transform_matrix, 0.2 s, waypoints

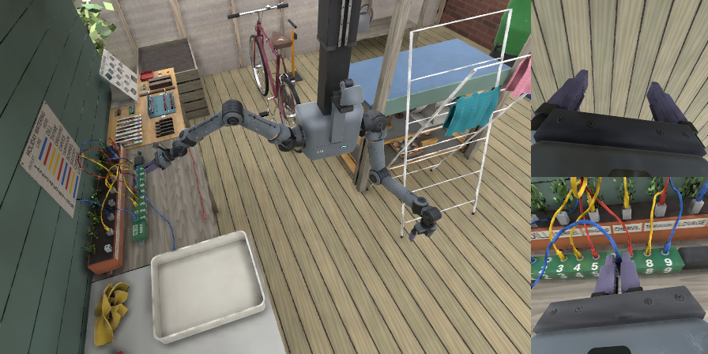R 13 -983 913, 10 -92 -37, -99 -14 9, 11. L 494 392 442, 0 0 -100, 0 100 0, 94. Base. Camera 1214 -510 1976, -67 8 -74, 20 98 -9
right matrix: 0.136 -0.986 0.097 0.013 -0.358 -0.140 -0.923 -0.983 0.924 0.091 -0.372 0.913; gripper: 0.011
left matrix: -1.000 0.000 0.000 0.494 0.000 1.000 0.001 0.392 0.000 0.001 -1.000 0.442; gripper: 0.094
base: 0.000 0.000 0.000

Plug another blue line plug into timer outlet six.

right matrix: 0.016 -1.000 0.016 0.035 -0.225 -0.020 -0.974 -1.021 0.974 0.012 -0.225 0.910; gripper: 0.000
left matrix: -1.000 0.000 0.000 0.494 0.000 1.000 0.000 0.392 0.000 0.000 -1.000 0.442
base: 0.001 0.000 0.000
